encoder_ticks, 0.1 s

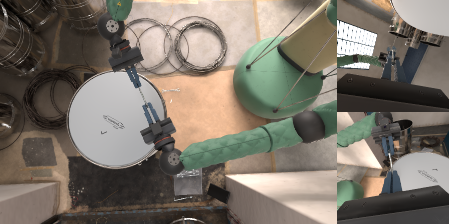R joints 53 76 -73 97 -39 43 -83, 734 -461 747, 33 78 -53, 92 -39 0, 2. L joints 40 -13 -32 59 90 -80 -74, 771 -373 751, -38 -91 -16, 92 -37 -9, 9. Torso joints 572. Camera 827 -228 1534, -12 -10 -99, -68 74 1
2648,2915,1212,3155,1603,2534,1101,2,2503,1896,1686,2725,3070,1138,1210,9,572

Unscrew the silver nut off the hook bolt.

2649,2915,1213,3156,1604,2534,1101,0,2503,1897,1685,2728,3070,1138,1531,6,571
